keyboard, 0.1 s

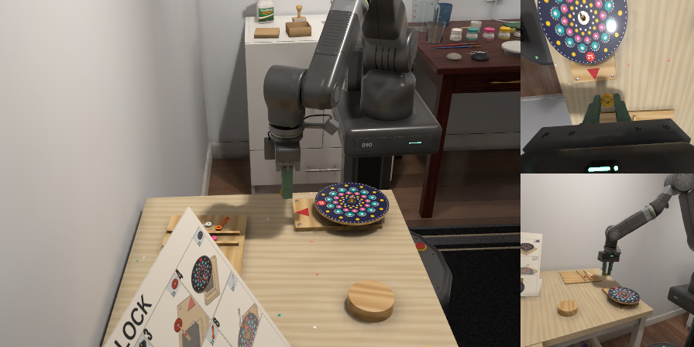R 38 592 934, 0 100 -1, 1 -1 -100, 24. Camera 686, -2 51 86, 100 3 0

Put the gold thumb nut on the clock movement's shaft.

> d23 r3 w5 q11 x5
